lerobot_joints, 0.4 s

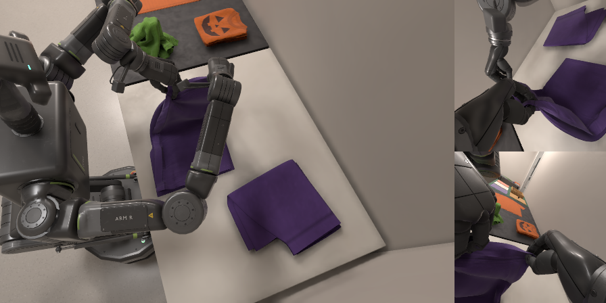R joints 103 16 -72 76 108 -56 -14, 551 112 1007, -3 34 -94, 27 91 32, 0, tips 18 50 120, 21 60 127, 4 53 124, -13 50 122, -28 52 110. L joints 115 37 -68 128 81 -104 70, 406 98 1008, 2 13 -99, -96 28 1, 0, tips 15 -46 122, 26 -59 126, 4 -60 126, -13 -53 122, -27 -53 109. Torso joints 170. Base. Camera 433 -446 1682, 13 40 -91, 96 -27 2
{"right_j1.pos": 103.1, "right_j2.pos": 15.6, "right_j3.pos": -71.8, "right_j4.pos": 76.2, "right_j5.pos": 107.5, "right_j6.pos": -56.2, "right_j7.pos": -14.2, "right_grip.pos": 0, "right_thumb_x.pos": 18.1, "right_thumb_y.pos": 50.4, "right_thumb_z.pos": 120.3, "right_index_x.pos": 20.8, "right_index_y.pos": 59.7, "right_index_z.pos": 126.6, "right_middle_x.pos": 3.5, "right_middle_y.pos": 53.3, "right_middle_z.pos": 123.9, "right_ring_x.pos": -12.5, "right_ring_y.pos": 49.9, "right_ring_z.pos": 121.8, "right_little_x.pos": -28.0, "right_little_y.pos": 51.6, "right_little_z.pos": 109.6, "left_j1.pos": 115.2, "left_j2.pos": 36.7, "left_j3.pos": -68.0, "left_j4.pos": 128.4, "left_j5.pos": 81.1, "left_j6.pos": -103.6, "left_j7.pos": 69.6, "left_grip.pos": 0, "left_thumb_x.pos": 15.4, "left_thumb_y.pos": -46.0, "left_thumb_z.pos": 121.6, "left_index_x.pos": 25.7, "left_index_y.pos": -58.6, "left_index_z.pos": 126.0, "left_middle_x.pos": 3.8, "left_middle_y.pos": -59.7, "left_middle_z.pos": 125.7, "left_ring_x.pos": -13.1, "left_ring_y.pos": -53.1, "left_ring_z.pos": 122.3, "left_little_x.pos": -27.2, "left_little_y.pos": -53.4, "left_little_z.pos": 109.1, "t1.pos": 169.8, "forward.pos": 0.0, "left.pos": 0.0, "turn_left.pos": 0.0}

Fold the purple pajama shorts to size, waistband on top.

{"right_j1.pos": 102.8, "right_j2.pos": 6.6, "right_j3.pos": -70.8, "right_j4.pos": 69.0, "right_j5.pos": 107.8, "right_j6.pos": -57.2, "right_j7.pos": -17.8, "right_grip.pos": 0, "right_thumb_x.pos": 20.5, "right_thumb_y.pos": 74.4, "right_thumb_z.pos": 105.9, "right_index_x.pos": 19.7, "right_index_y.pos": 34.6, "right_index_z.pos": 115.5, "right_middle_x.pos": 4.6, "right_middle_y.pos": 45.3, "right_middle_z.pos": 119.9, "right_ring_x.pos": -12.5, "right_ring_y.pos": 49.8, "right_ring_z.pos": 121.8, "right_little_x.pos": -27.9, "right_little_y.pos": 52.2, "right_little_z.pos": 109.6, "left_j1.pos": 115.3, "left_j2.pos": 43.6, "left_j3.pos": -66.2, "left_j4.pos": 132.5, "left_j5.pos": 83.5, "left_j6.pos": -106.2, "left_j7.pos": 71.1, "left_grip.pos": 0, "left_thumb_x.pos": 20.1, "left_thumb_y.pos": -74.0, "left_thumb_z.pos": 104.8, "left_index_x.pos": 19.5, "left_index_y.pos": -37.3, "left_index_z.pos": 115.9, "left_middle_x.pos": 4.8, "left_middle_y.pos": -47.3, "left_middle_z.pos": 120.0, "left_ring_x.pos": -12.8, "left_ring_y.pos": -52.2, "left_ring_z.pos": 121.7, "left_little_x.pos": -27.0, "left_little_y.pos": -53.4, "left_little_z.pos": 109.1, "t1.pos": 170.0, "forward.pos": 0.3, "left.pos": -8.4, "turn_left.pos": -4.1}
